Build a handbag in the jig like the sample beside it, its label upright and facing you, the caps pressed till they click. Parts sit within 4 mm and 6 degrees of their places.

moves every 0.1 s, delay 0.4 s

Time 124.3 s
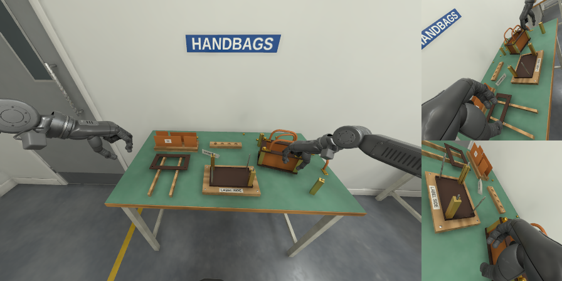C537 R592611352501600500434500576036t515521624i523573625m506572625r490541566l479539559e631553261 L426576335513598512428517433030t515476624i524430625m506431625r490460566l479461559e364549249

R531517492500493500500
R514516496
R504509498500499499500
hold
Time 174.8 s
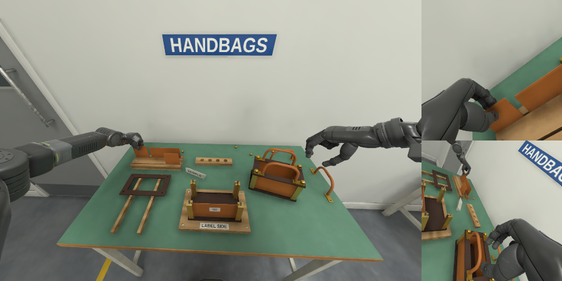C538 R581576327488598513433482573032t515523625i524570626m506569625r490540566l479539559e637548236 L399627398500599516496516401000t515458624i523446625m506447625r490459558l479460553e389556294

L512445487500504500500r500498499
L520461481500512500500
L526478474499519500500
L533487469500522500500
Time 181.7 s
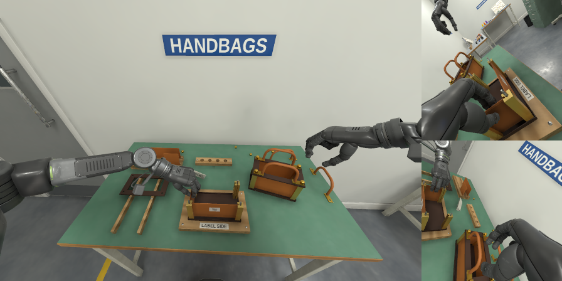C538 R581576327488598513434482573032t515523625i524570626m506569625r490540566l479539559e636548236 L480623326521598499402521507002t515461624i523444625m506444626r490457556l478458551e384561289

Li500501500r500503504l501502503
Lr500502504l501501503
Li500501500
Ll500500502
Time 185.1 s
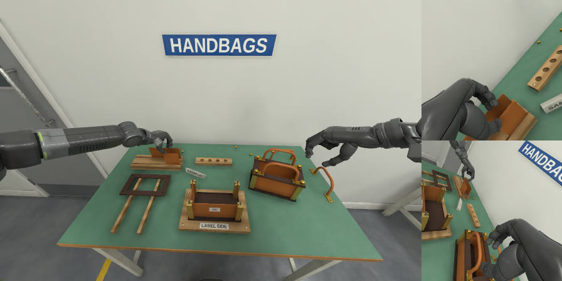C538 R581576327488598513434482573032t515523625i524570626m506569625r490540566l479539559e637548236 L442614384506598517470518406022t515472624i524435625m506435625r490460566l478461559e389545294

L494501508500494500500
hold
hold
hold
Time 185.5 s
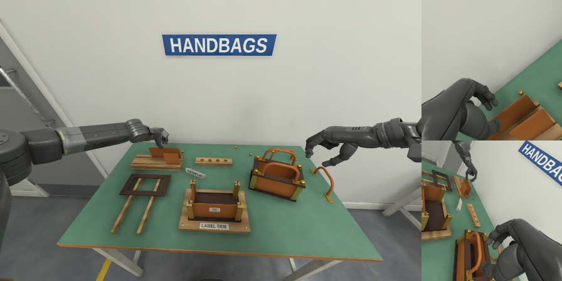C538 R581576327488598513434482573032t515523625i524570626m506569625r490540566l479539559e637548236 L436616393502599517490517402022t515472624i524435625m506435625r490460566l478461559e394547297

hold
hold
L500498498
hold
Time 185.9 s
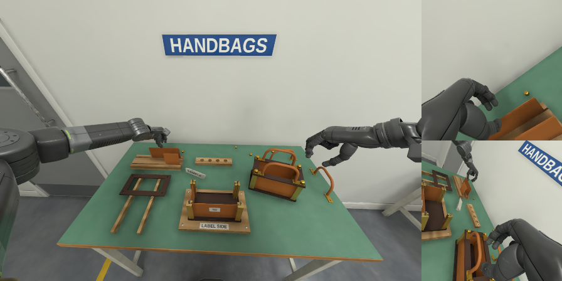C538 R581576327488598513434482573032t515523625i524570626m506569625r490540566l479539559e637548236 L434617396501599517496517401022t515472624i524435625m506435625r490460566l478461559e395548299

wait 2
L499507499e502499501
L499514499e503505503
L499521500e504508503
L499520500
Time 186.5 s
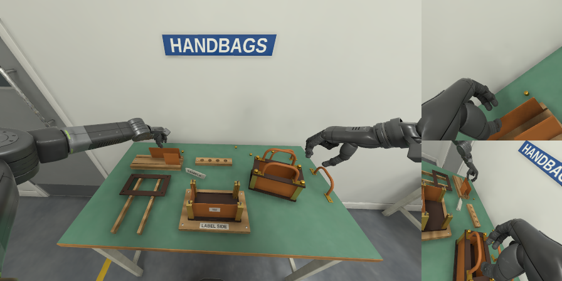C538 R581576327488598513434482573032t515523625i524570626m506569625r490540566l479539559e637548236 L434616395501599517496517401022t515472624i524435625m506435625r490460566l478461559e395548298

L499520500
L499517499
L499510499
hold
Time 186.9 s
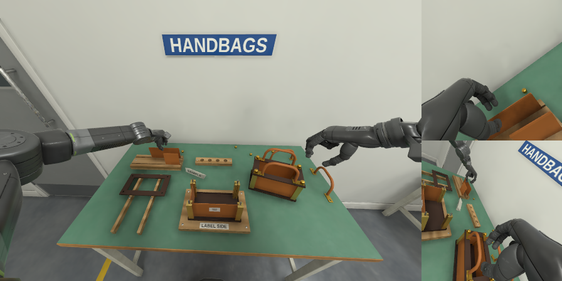C538 R581576327488598513434482573032t515523625i524570626m506569625r490540566l479539559e636548236 L434623396501599517496517401022t515472624i524435625m506435625r490460566l478461559e396550300

hold
Lt500497500i500503500m500503500
Lt500495500i500505500m500505500
Lt500495500i500505500m500505500
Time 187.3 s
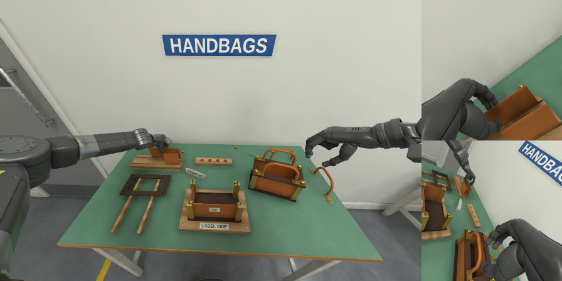C538 R581576327488598513433482573032t515523625i524570626m506569625r490540566l479539559e637548236 L434628396501599517496517401022t515472624i524435625m506435625r490460566l478461559e397553300

Lt500495500i500505500m500505500
Lt500496500i500505500m500505500
Lt500496500i500505500m500505500
Lt500496500i500506500m500505500
Lt500495500i500506500m500505500
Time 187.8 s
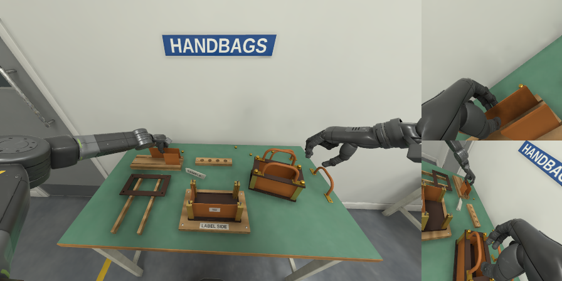C538 R581576327488598513434482573032t515523625i524570626m506569625r490540566l479539559e636548236 L434628396501599517496517401014t515468624i524439625m506439625r490460566l478461559e397553300

Lt500495500m500504500
Lt501490496i498505497m500505497
Lt504470485i496514493m499513491r500500498l501500498
Lt507455470i494523487m498521485r500500497
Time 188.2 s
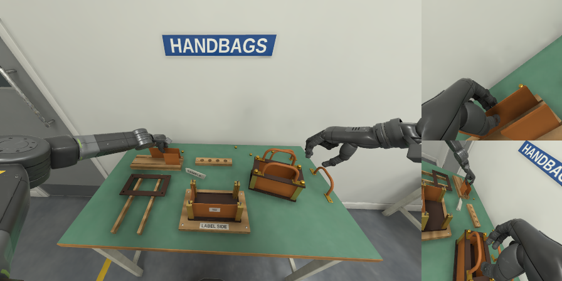C538 R581576327488598513434482573032t515523625i524570626m506569625r490540566l479539559e636548236 L434628396501599517496517401002t515463624i524445626m506446626r490460566l478461559e397553300

Lt508453466i494525485m496523483r500500497l501500497
Li493526485m496524484r500500497
L500492499t508454467m497525483r500500497l501500498
L500481499r500500497l500499498
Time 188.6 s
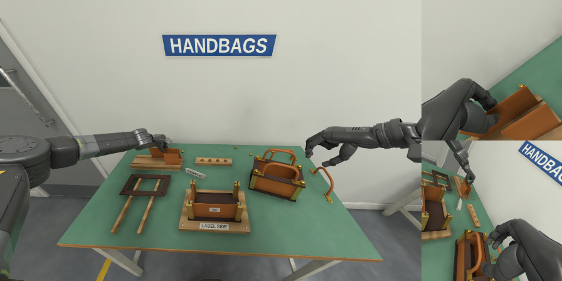C538 R581576327488598513434482573032t515523625i524570626m506569625r490540566l479539559e636548236 L434628396501599517496517401000t515460624i523448625m507448625r490460565l479461559e397553300

L499465499r500500497l500500498
L499451499l500500498e493475492
Re500500499 L500443498r500499497l500499498e495471492
L503440496e497470493
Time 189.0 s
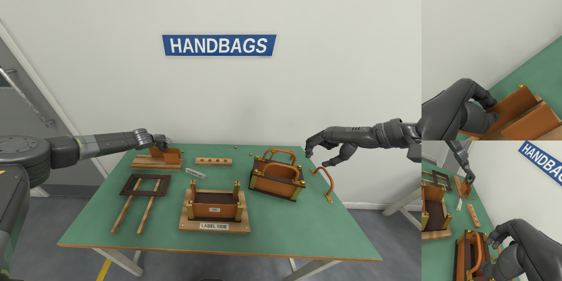C538 R581576327488598513434482573032t515523625i524570626m506569625r490540566l479539559e637548236 L434627396501599517496517401000t515459623i524448625m506448625r490460561l479461555e396552300

L511446489e496473491
L522455480r499499499l500499499
L533470470
L540481464
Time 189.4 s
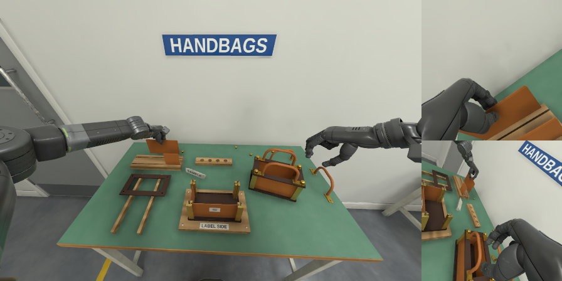C538 R581576327488598513434482573032t515523625i524570626m506569625r490540566l479539559e637548236 L434612395501599517496517402000t515459623i524448625m506448625r490460558l479460553e395545298

L543490461r500498499e504488499
L544494460e507487501
L545495460499501500500e511488504
L545494460e513487505
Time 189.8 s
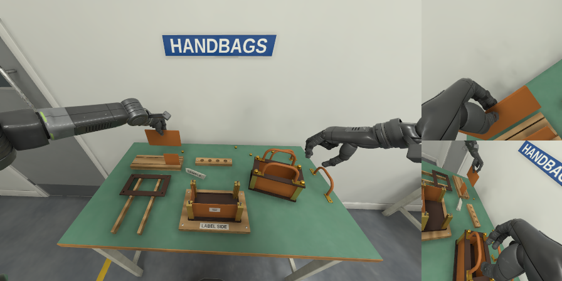C538 R581576327488598513433482573032t515523625i524570626m506569625r490540566l479539559e637548236 L443594388501599517496517402000t515459623i524448625m506448625r490458556l478459551e393535294

L544495460
L544495460
L544495461
L544495461e529488512
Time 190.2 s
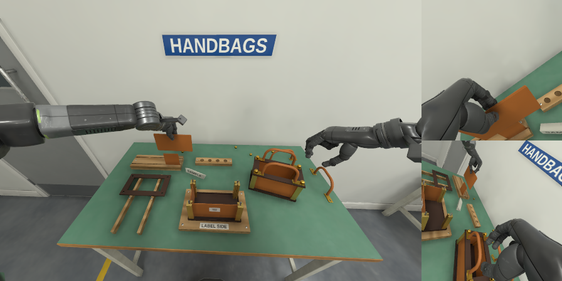C538 R581576327488598513433482573032t515523625i524570626m506569625r490540566l479539559e636548236 L460591373501599517495517402000t515459623i524448625m506448625r490457556l478459551e396530295

L543495461e532485511
L543495461e535485511
L544495460e538487511
L542497462499501500500e541491511
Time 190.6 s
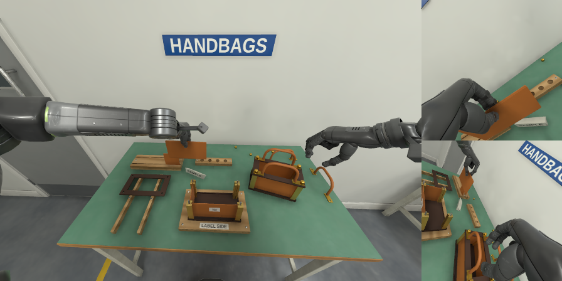C538 R581576327488598513434482573032t515523625i524570626m506569625r490540566l479539559e636548236 L476590360501599517495517402000t515459623i524448625m506448625r490457556l478459551e402527298

L535503468e536495510
L522510479e527500508
L509514489
L502509496
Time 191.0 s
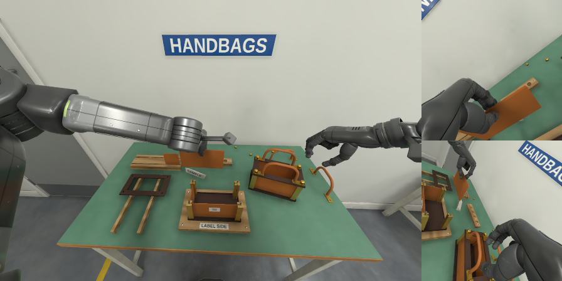C538 R581576327488598513434482573032t515523625i524570626m506569625r490540566l479539559e636548236 L495588343501599517495517402000t515459623i524448625m506448625r490457556l478459551e419521303

hold
L499499500
hold
hold
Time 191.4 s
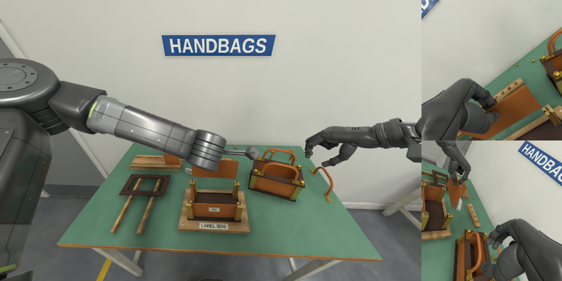C538 R581576327488598513434482573032t515523625i524570626m506569625r490540566l479539559e636548236 L502591336501599516494516401000t515459623i524448625m506448625r490457556l478459551e425521306

L499503500
L499507500500499499500t509455468
L499510500500498499500
L499509499
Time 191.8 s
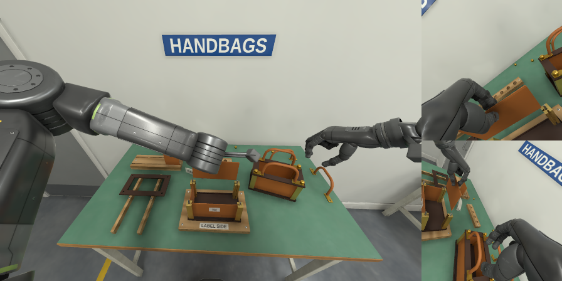C538 R581576327488598513433482573032t515523625i524570626m506569625r490540566l479539559e636548236 L503592336501599516494516401000t515459623i524448625m506448625r490457556l478459551e426522306

L499508499500499499500
L499506499
L499506500
L499505500
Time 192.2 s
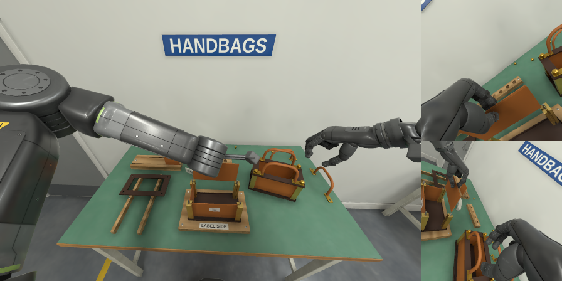C538 R581576327488598513434482573032t515523625i524570626m506569625r490540566l479539559e636548236 L503596336501599516496516401000t515459623i524448625m506448625r490457556l478459551e427524307

L499506500
L499505499
hold
hold
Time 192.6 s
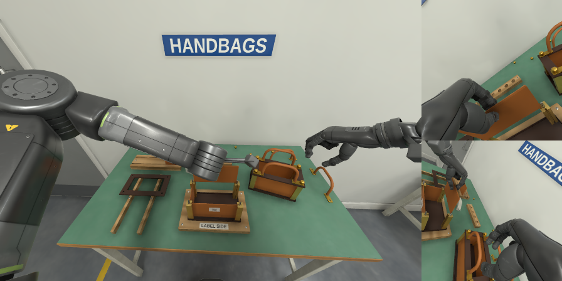C538 R581576327488598513434482573032t515523625i524570626m506569625r490540566l479539559e636548236 L503598336502599515496516401000t515459623i524448625m506448625r490457556l478459551e427525308

hold
L499510499
L499522499e507511505
L499535499
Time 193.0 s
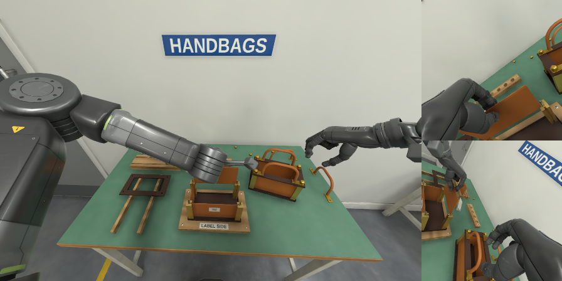C538 R581576327488598513434482573032t515523625i524570626m506569625r490540566l479539559e636548236 L503600336502599515496515401000t515459623i524448625m506448625r490457556l478459551e427527308

L499539500
L499539500
L498534500e507523507
L499526499e507516505
L499518499t506464479i495521490m498520488e504511503
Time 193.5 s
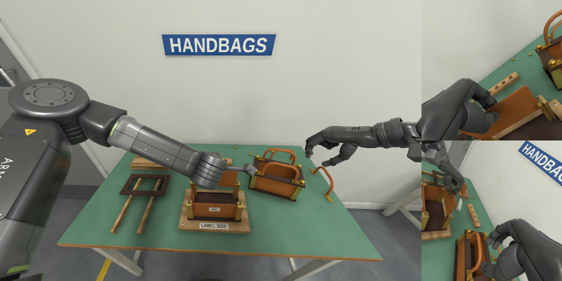C538 R581576327488598513434482573032t515523625i524570626m506569625r490540566l479539559e636548236 L503606336502599515496516401000t515459623i524448625m506448625r490457556l478459551e429530310

L499510499t502486495i498507497m499507497e504505502
Lt500501500i500499500m500499500e502501501
Lt500501500
Lt500501500i500499500m500498500
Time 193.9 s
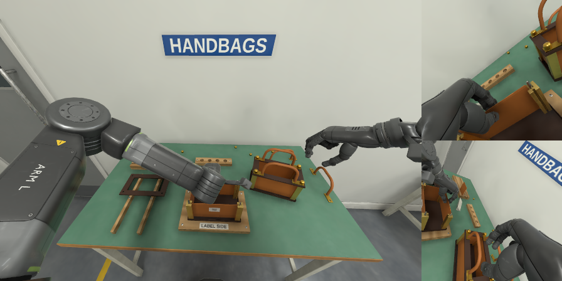C538 R581576327488598513434482573032t515523625i524570626m506569625r490540566l479539559e636548236 L503622336502599515496515401000t515459623i524448625m506448625r490457556l478459551e432541313

Lt500501500i500498500
Lt500505500i500493500m500494500r500501501l500501501
Lt501511500i500489499m500491499r500501502l500501504
Lt500508501i500492500m500492500r500502506l500501503
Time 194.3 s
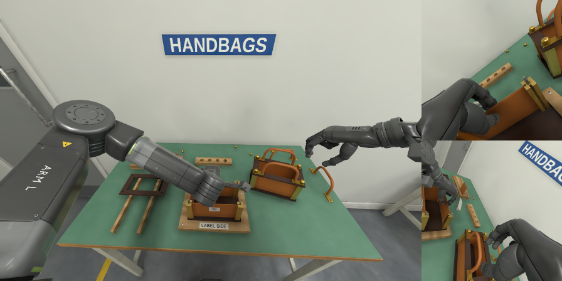C538 R581576327488598513434482573032t515523625i524570626m506569625r490540566l479539559e636548236 L503623336502599516496516401001t515462624i523446626m506446625r490457556l478459551e432540313

Lt500504500r500501504l501501506
Lr500503504
Lr500502503l501501504
Lr500501503
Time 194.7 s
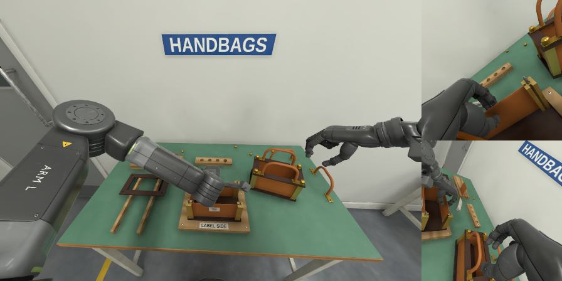C538 R581576327488598513434482573032t515523625i524570626m506569625r490540566l479539559e636548236 L503623336502599515496516401012t515467624i523439625m506440625r490458557l478459553e432541313

hold
Lr500499502
hold
L499492499t500501501m500499500
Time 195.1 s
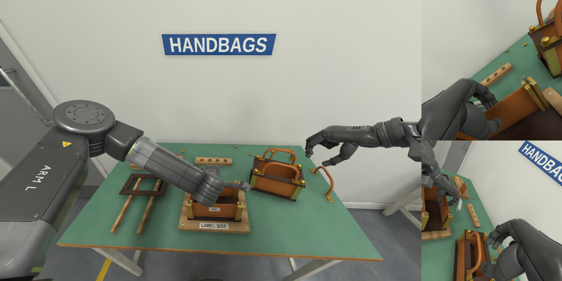C538 R581576327488598513434482573032t515523625i524570626m506569625r490540566l479539559e636548236 L503623336502599515496516401020t515471624i523435626m506436625r490461564l479461559e432541313

L499481499
L494469504t500501500
L486463511
L474469521e469480488
L464483529e464487487
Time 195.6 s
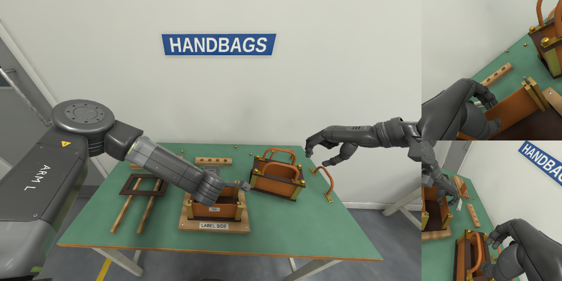C538 R581576327488598513434482573032t515523625i524570626m506569625r490540566l479539559e636548236 L503621336502599515496515401021t515471625i523435626m506435625r490460566l479461560e432540313

L456497535
L455504537
L454506538
L455506537501501501500e471506488
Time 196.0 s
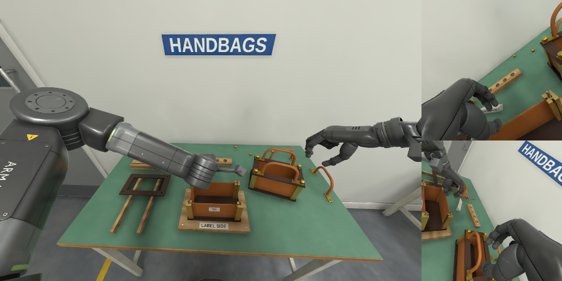C538 R581576327488598513434482573032t515523625i524570626m506569625r490540566l479539559e636548236 L497610341502599516496516401022t515472624i523435626m506435625r490460566l479461560e424533310

L454506537e475504488
L455505537e475507488
L455505537e476517490
L455505537
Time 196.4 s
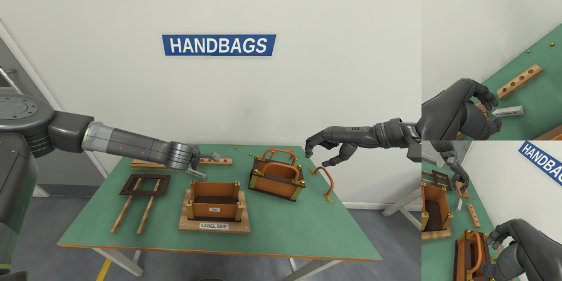C538 R581576327488598513433482573032t515523625i524570626m506569625r490540566l479539559e636548236 L478612357502599515496515401022t515472624i523435626m506435625r490460566l479461560e407535304

L455506535
L459505533501500500500
L467504527
L476502520e494512499
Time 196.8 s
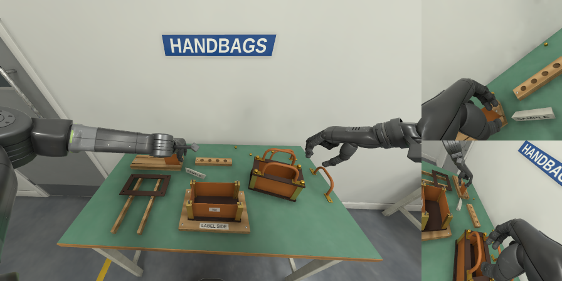C538 R581576327488598513434482573032t515523625i524570626m506569625r490540566l479539559e636548236 L464614370501599516495516401022t515472624i523435626m506435625r490460566l479461560e400538300

L485501511e495511498
hold
L498499500501500500500
L500499499
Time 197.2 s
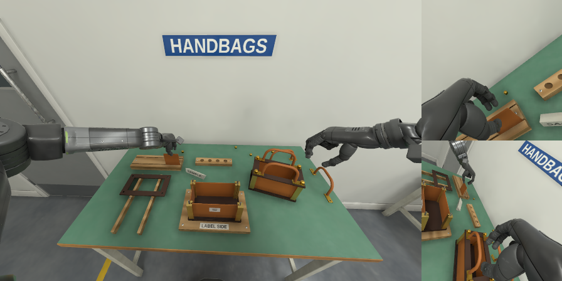C538 R581576327488598513434482573032t515523625i524570626m506569625r490540566l479539559e636548236 L448616382501599516495516401022t515472624i523435626m506435625r490460566l479461560e395543298

hold
L500500499
L499506500
L498513500
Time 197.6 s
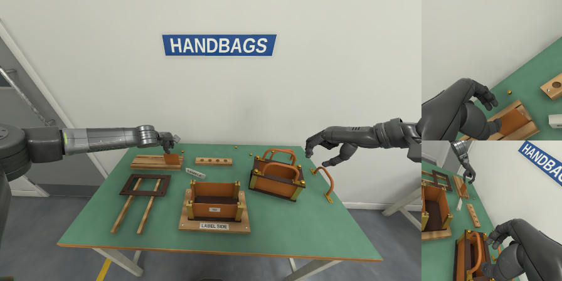C538 R581576327488598513434482573032t515523625i524570626m506569625r490540566l479539559e636548236 L447617384501599517495517402022t515472624i523435626m506435625r490460566l479461560e394544298

L497519500
L498521500500499500500
L499519500
L500516499
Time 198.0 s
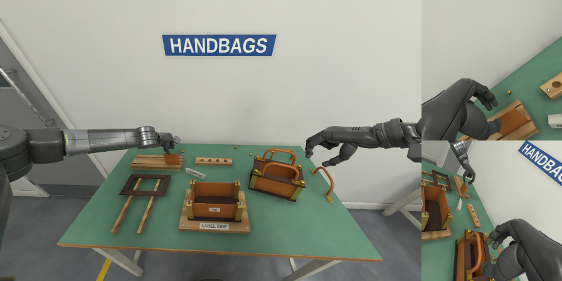C538 R581576327488598513434482573032t515523625i524570626m506569625r490540566l479539559e636548236 L447619384501599517495517402022t515472624i523435626m506435625r490460566l479461560e395546298

L500509499
hold
L499499499
Lt500497500i500504500m500503500
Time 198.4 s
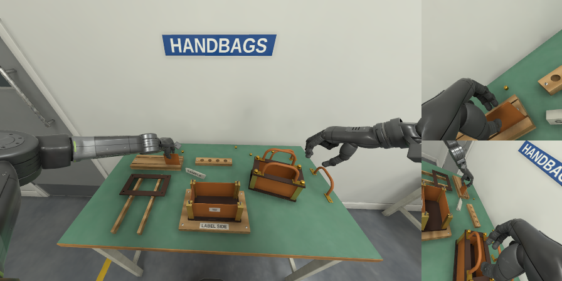C538 R581576327488598513434482573032t515523625i524570626m506569625r490540566l479539559e636548236 L446626384500599516496516401022t515472624i523435626m506435625r490460566l479461560e395549299

Lt500495500i500506500m500505500
Li500506500m500505500
Lt500496500i500506500m500505500
Lt500496500i500506500m500505500
Lt500496500i500507500m500505500
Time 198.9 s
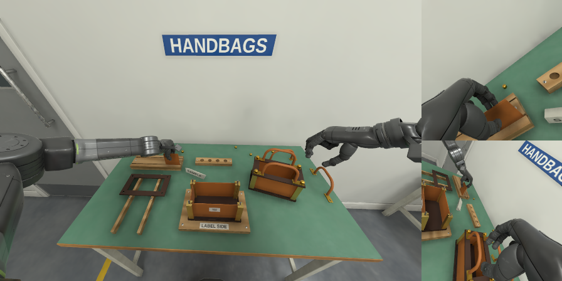C538 R581576327488598513434482573032t515523625i524570626m506569625r490540566l479539559e636548236 L446628384500599517496517401018t515470624i523437626m506437625r490460566l479461560e395551299

Lt500496500i500506499m500505500
Lt500496500i500504499m500505500
Lt501492497i499506498m500504498
Lt503472487i496516493m499512492r500500498l500499498
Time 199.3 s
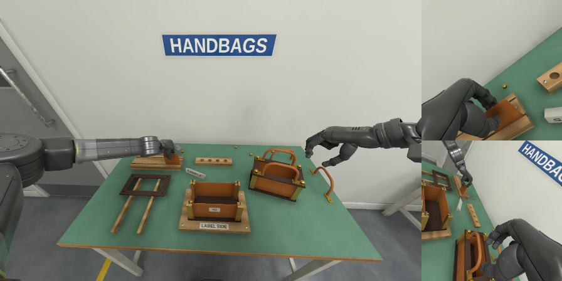C538 R581576327488598513434482573032t515523625i524570626m506569625r490540566l479539559e636548236 L446628384500599517496517401006t515465624i524445626m506443626r490460566l479461560e395551299

Lt507457473i492524487m498520486r500500497l501500497
Lt508453467i490526485m498521485r500500497l501500497
Lm498521486r500500497l501500497
Li489528484m498522485r500500497
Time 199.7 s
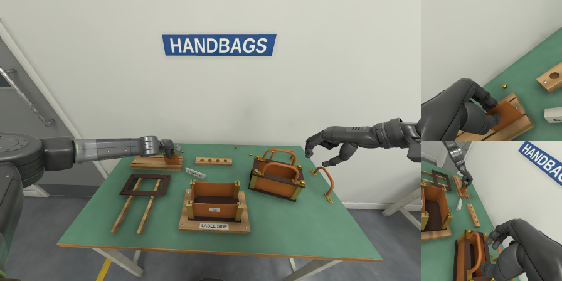C538 R581576327488598513434482573032t515523625i524570626m506569625r490540566l479539559e636548236 L446628384500599517496517401000t515463624i524448626m506448626r490460566l479461560e395551299

Lt508455468r500500497l500500498
Lr500500497l500500498
hold
Lr500499498l500499498
